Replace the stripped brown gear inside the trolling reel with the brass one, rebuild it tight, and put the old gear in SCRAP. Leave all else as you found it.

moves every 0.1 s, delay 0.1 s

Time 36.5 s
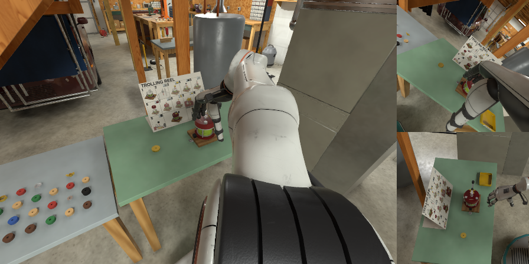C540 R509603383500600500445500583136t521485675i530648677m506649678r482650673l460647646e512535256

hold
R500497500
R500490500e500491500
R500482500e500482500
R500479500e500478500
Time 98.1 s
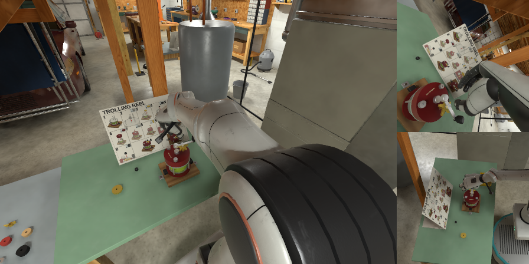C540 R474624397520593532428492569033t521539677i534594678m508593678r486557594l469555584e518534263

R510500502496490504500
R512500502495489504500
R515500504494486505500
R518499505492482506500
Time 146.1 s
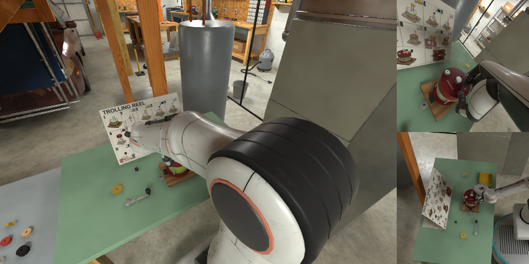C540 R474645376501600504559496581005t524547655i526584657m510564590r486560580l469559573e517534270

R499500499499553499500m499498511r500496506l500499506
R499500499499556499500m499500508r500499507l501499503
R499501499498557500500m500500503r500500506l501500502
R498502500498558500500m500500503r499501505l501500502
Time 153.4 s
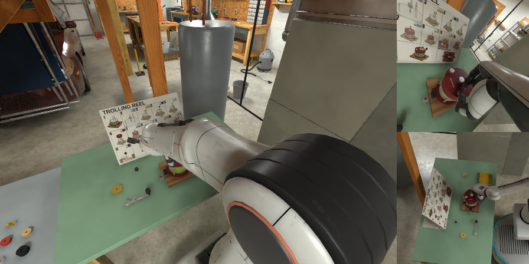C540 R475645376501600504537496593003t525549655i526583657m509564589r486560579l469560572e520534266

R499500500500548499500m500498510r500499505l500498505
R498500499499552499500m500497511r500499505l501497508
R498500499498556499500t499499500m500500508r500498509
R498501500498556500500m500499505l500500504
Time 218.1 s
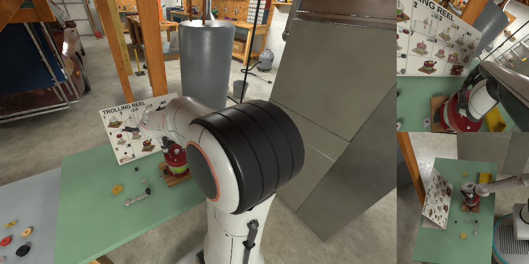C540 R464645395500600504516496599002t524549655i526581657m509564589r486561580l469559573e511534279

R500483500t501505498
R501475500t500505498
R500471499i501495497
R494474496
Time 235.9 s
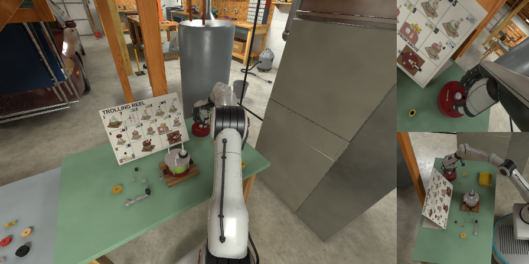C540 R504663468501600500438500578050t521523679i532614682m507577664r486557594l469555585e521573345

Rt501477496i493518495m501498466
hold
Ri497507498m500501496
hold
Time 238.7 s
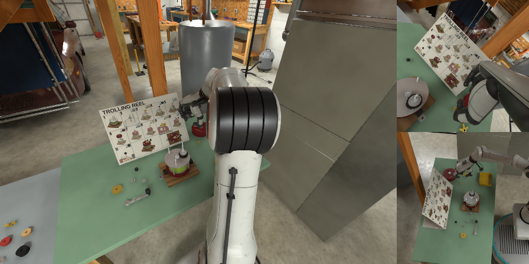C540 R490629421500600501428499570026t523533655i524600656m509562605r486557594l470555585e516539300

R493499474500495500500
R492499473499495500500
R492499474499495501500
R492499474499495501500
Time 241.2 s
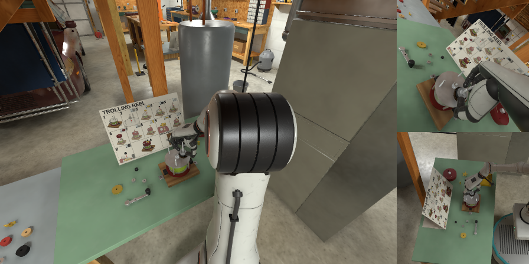C540 R482654394498600502417498555017t524539655i524595656m509562605r486557594l470555585e515536290

Ri501495500
Ri501495500
Ri500495500
Rt500504500i500499500
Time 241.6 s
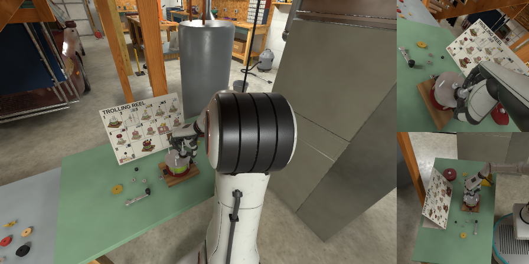C540 R482654393498600502417497555018t524536655i525589657m509562605r486557594l470555585e515536290

Rt500506499i500498498m500500499r500500498l500500499
Rt500508498i500496497m500500496r500500496l501501496
Rt501507498i501494497m500500495r500500496
R500499500m500500495r500500496l501501496
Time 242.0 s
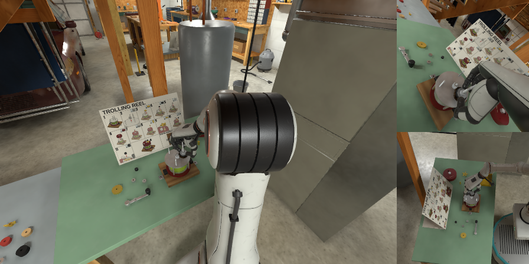C540 R482654393498600502417498555015t524539654i525589656m509562603r486557592l470556583e515536290

R500498500t500507498i501493497m500500495r500500496l500501497
R500498499t500508497i501492497m500500496r500500496l500501497
R500497499t500509497i501491497m500500496r500501496l500501497
R500497499t501510497m500501496r500501497l500501497
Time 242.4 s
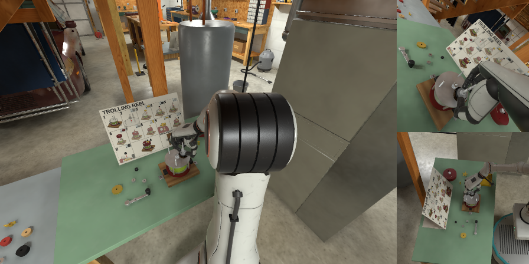C540 R482653393498600502417498555015t524539655i525589657m509562597r486557587l470557578e515536290

R500496500i502490496r500501497l500501497
R500492500t501511496m500501497r499501497
R501488499i502489495m500501497l500501498
R501486499m500501497r500502498
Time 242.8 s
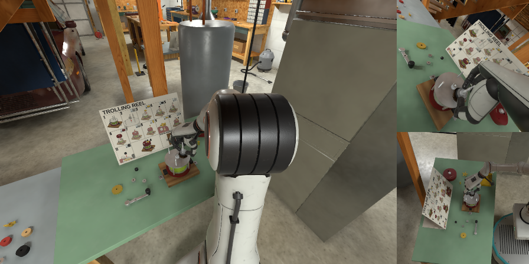C540 R481651394498600502417497555015t524539655i525589657m509563592r486558583l469559574e515536289

R500486499
R500486500499500500500r500502498l501500499
R500486500
R500487499
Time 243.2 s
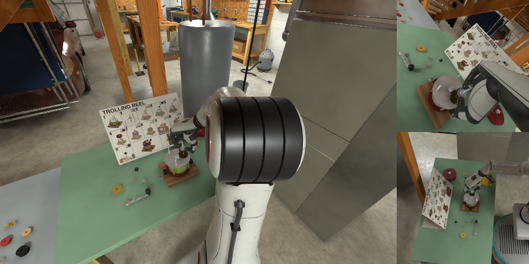C540 R482645394498600502417498555016t524539655i525589657m509564590r486560580l469559573e515535286

R500487499
R500486500
R501485500
R501483500
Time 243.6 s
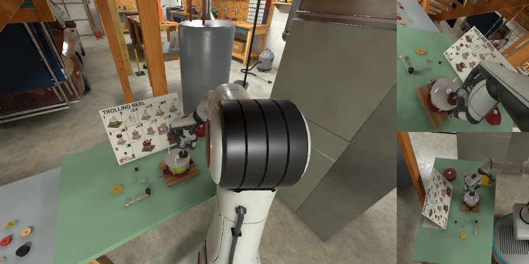C540 R481640394498600501417498555016t524539655i525589657m509564589r486560580l469559572e515535283

R501480500
R508477507
R516482515
R522503522
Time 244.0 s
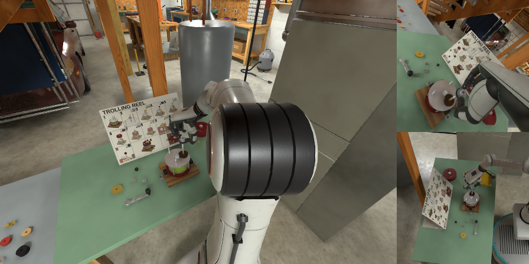C540 R483631395498600502417498555016t524539655i525589657m509564589r486560580l469559572e515534282

R524527526500499500500
R524541526
R524544523500499500500
R523544521
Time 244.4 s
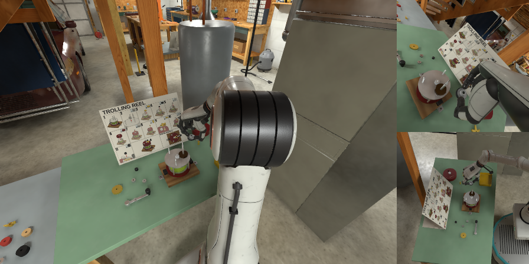C540 R493640405498600501416498554016t524539655i525589657m509564589r486560580l469559572e517537295

R523545522501499500500
R523545522
R522545522
R519542518502500499500
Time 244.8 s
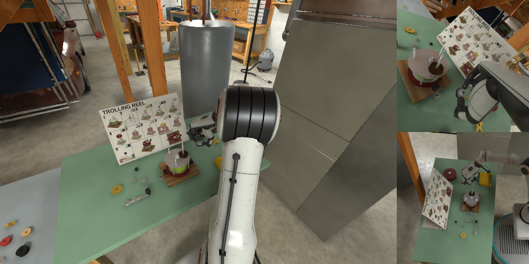C540 R503660415497600500415498553016t524539655i525589657m509564589r486560580l469559572e522544313

R515539514502499499500
R508530507
R502521502
R500513499
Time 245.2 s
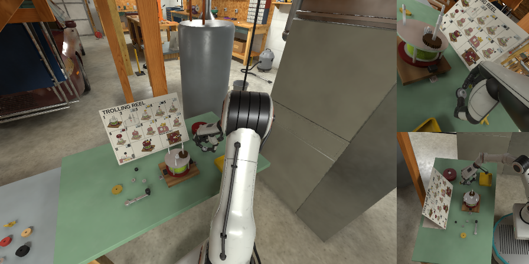C540 R509677421498600500414498552016t524539655i525589657m509564589r486560580l469559572e525553325

R499508498
hold
R500500499
hold
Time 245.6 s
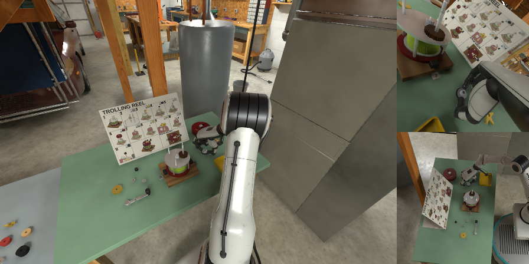C540 R509681421498600501415498552016t524539655i525589657m509564589r486560580l469559572e526554327

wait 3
R500500499
hold
hold
R500501499t500506498i501495498
Rt500499500i500499500
Ri500501500
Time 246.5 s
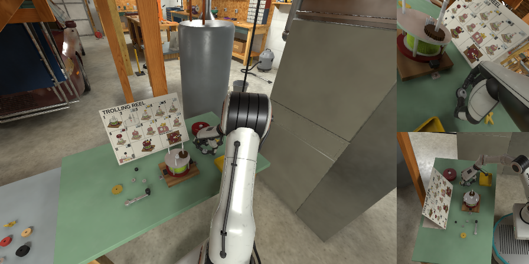C540 R509681422498600501415498552016t524539655i525589657m509564589r486560580l469559572e526554327

Rt500498500i500502500
Rt500497500i500503500
R500497499t500501500i499500500
R500490499t499496500i499507500m500499504r500499502l500499502
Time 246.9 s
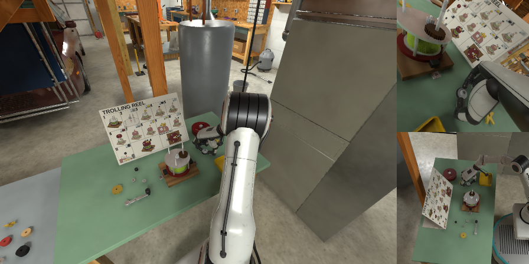C540 R509681421498600501415498552019t524537655i525591657m509564589r486560580l469559572e526554327

R499481499t499493502i499510499m500499508r500496505l500499504
R496471496t499495499m500500508r500498508l500498504
R491463490t500499499m500500509r500499505l501498507
R484460482500501500500m500499507r500500503
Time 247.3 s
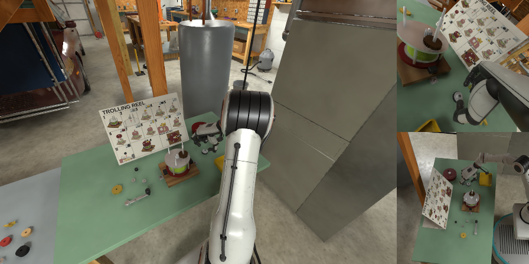C540 R508672420498600502415498552029t523532655i524600656m509563598r486557586l469557577e525551323

R478460476m500499506r500500503l500501504
R475461473499501500500l500500502
R474461472r500500503l501499503
R475461473r500500503
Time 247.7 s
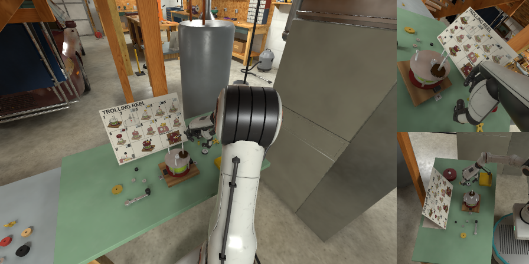C540 R499655411498600502416498554028t523532655i523601656m509562605r486557590l469557582e520542308

R475460473499501500500r500500503
R475461473
R475463473
R480480478
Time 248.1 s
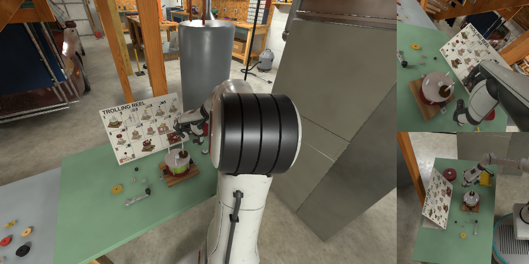C540 R488637399499600502416498555028t523532655i523601656m509562605r486557593l470556584e516536289

R485500484499501501500
R492518491
R497529497
R500533500
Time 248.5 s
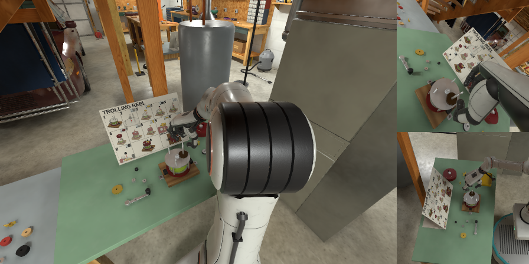C540 R482639393498600502417498556028t523532655i523601656m509562605r486557593l470556584e515534282

R500532500
R501526499
R501518499
R501512499
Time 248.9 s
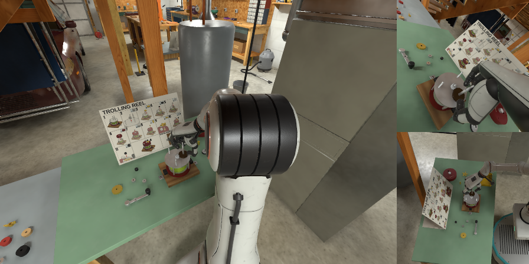C540 R482652393498600501417498555028t523532655i523601656m509562605r486557593l470556584e515536289

R500508499
R500503499
hold
hold
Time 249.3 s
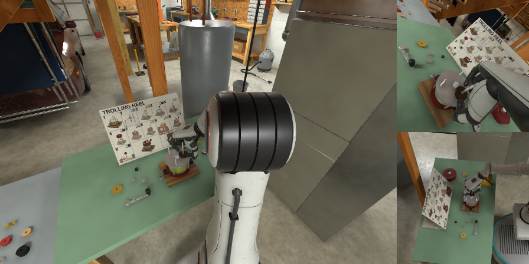C540 R482655393498600501417497555028t523532655i523601656m509562605r486557593l470556584e515536291

Rt500505500i500497500
R500500500500499500500t501507500i501495500
hold
Ri500495500
Rt500498500i500495500
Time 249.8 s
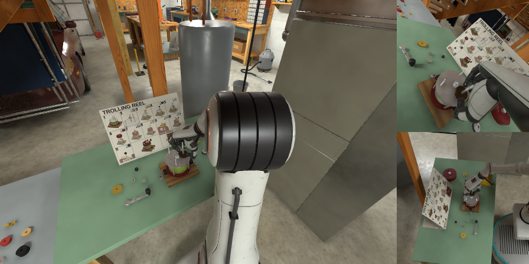C540 R482655393498600501416498555020t524537655i524596656m509562605r486557593l470556584e515536291

Rt500500499i500498499
Rt500503498i501498498m500500498r500500498l500500498
Rt500506499i500496499m500500496r500501496l500500497
Rt500506499m500500495r500500496l500500496
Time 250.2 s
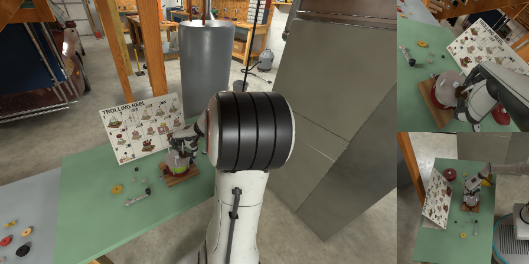C540 R482655393498600501416498555020t524537654i524595656m509562604r486557592l470556583e515536291

Rt501506499i501494499m500500495r500500496l501501497
R501499500t501507498i501494498m500500496r499501497l501501497
R501498500t501508497i501493497m500500496r499501497l500501497
R500497499i501492497r500501497
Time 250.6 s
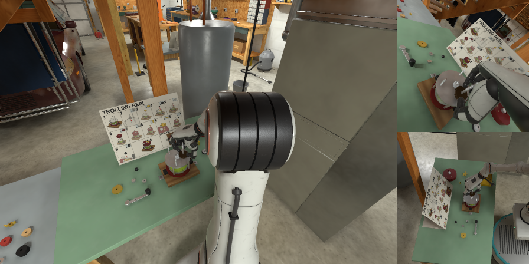C540 R482655393498600501416497555020t524537655i524595657m509562598r486558587l470557579e515536291

R500496499t501509497m500501497r500501497l500501498
R500496499
R500492500t501510497i502490496m500501498r500501498l501501498
R500487500
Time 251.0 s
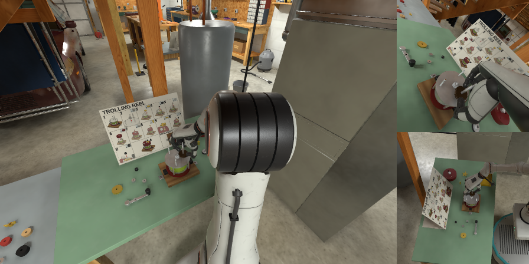C540 R482654393498600501416498555020t524537655i524595657m509563594r486559584l469558576e515536290

R501485499t501512496i502489495m500500498r499501498l500500498
R501485499
R500487499t501513496i502488495m500500498r500501498l500501498
R500487500
